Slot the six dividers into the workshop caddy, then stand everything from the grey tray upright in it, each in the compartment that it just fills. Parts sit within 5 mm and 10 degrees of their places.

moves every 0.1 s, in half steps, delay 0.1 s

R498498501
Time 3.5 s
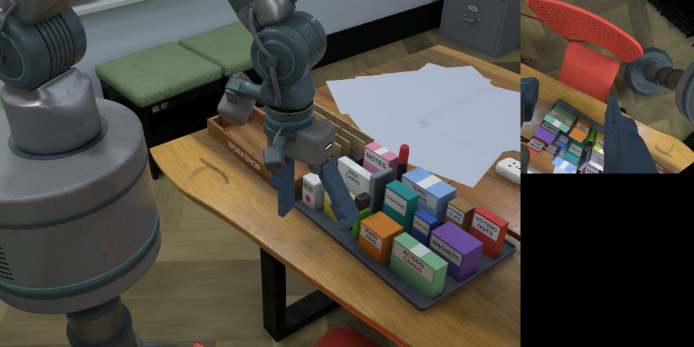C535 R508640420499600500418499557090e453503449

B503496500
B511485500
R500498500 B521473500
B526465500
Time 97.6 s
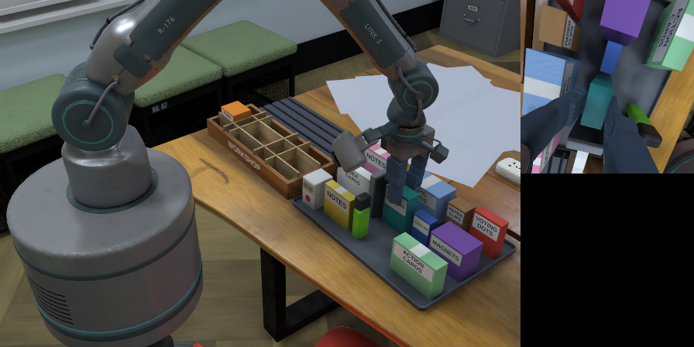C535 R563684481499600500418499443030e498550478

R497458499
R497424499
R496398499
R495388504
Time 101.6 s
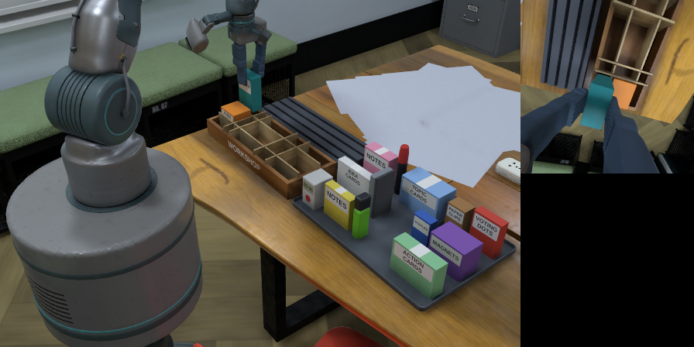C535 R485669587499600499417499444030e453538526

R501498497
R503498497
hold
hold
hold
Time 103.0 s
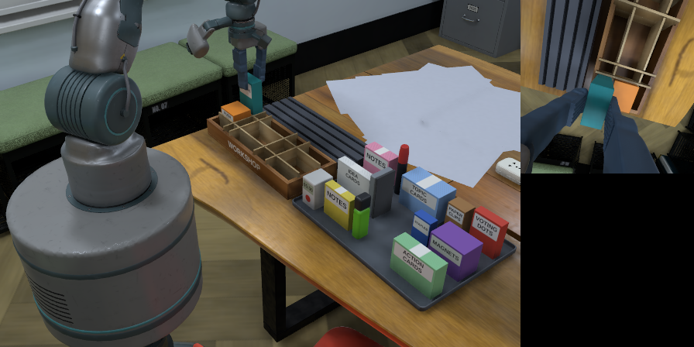C535 R486672587500600500417500444030e454539528

R499508498
R499508498
R499508498
R499508498
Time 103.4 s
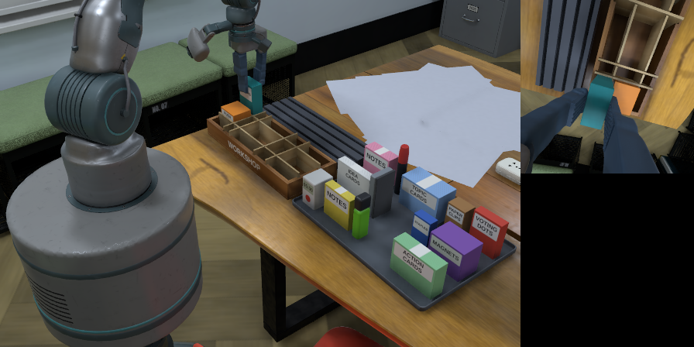C535 R486675586500600500417500444030e455540529

R500508500
R500508500
R499508498
R499508498
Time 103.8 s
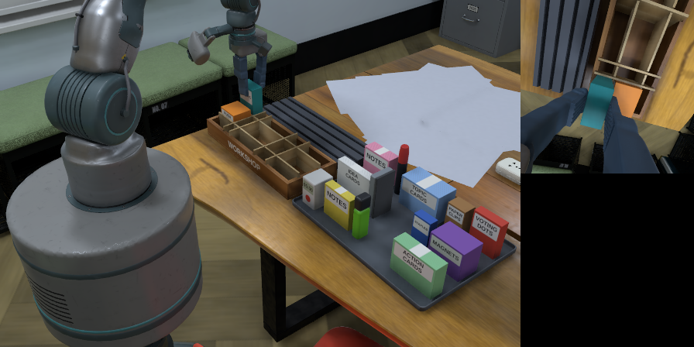C535 R486677587500600500417500444030e455541530

R499508498
R499508498
R499508498
R499506498
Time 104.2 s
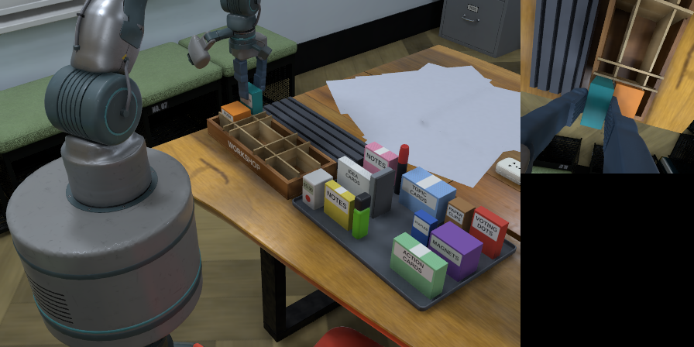C535 R486679587500600500417500444030e456542531

R499508498
R499508498
R499508498
R499508498
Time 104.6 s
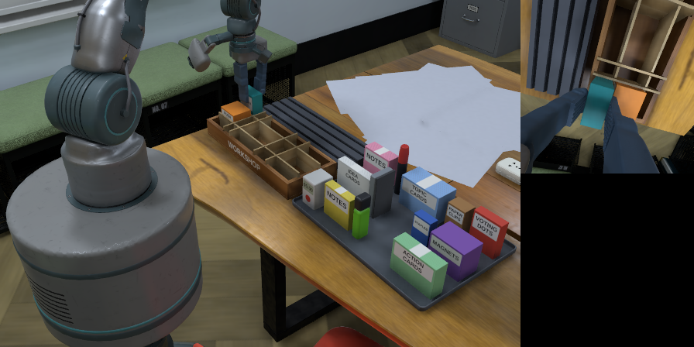C535 R486681587500600500417500444030e456543532

R499508498
R499508498
R499506498
R499504498
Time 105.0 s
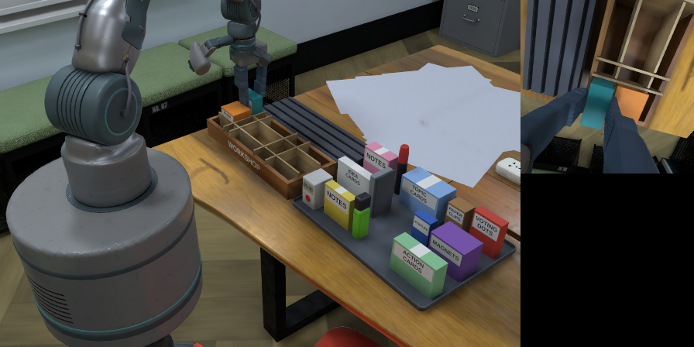C535 R486683587500600500417500444030e457545534

R499496498
hold
hold
hold
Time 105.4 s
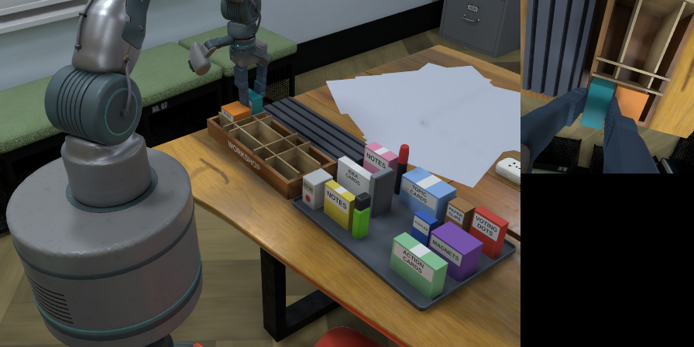C535 R486683587500600500417500444030e457544533

hold
hold
R499498498500500500510
R499498498500500500506
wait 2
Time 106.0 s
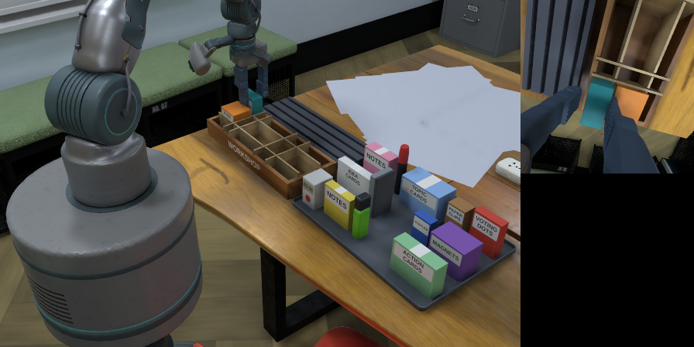C535 R486683587500600499417500444038e457545534

hold
hold
R499484498
R499470496
R501454491
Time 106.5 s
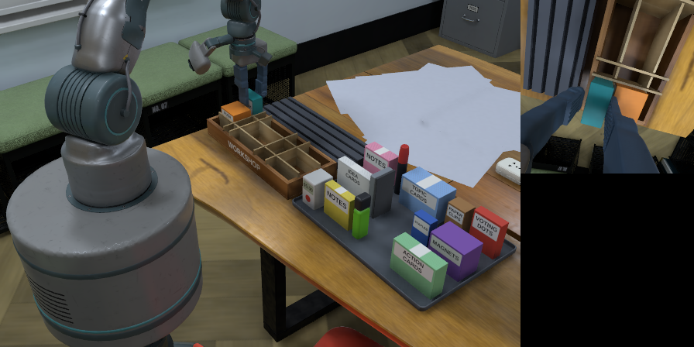C535 R486682587500600499417500444036e457544533

R509448484
R526444470
R541450454500500500497
R558460435
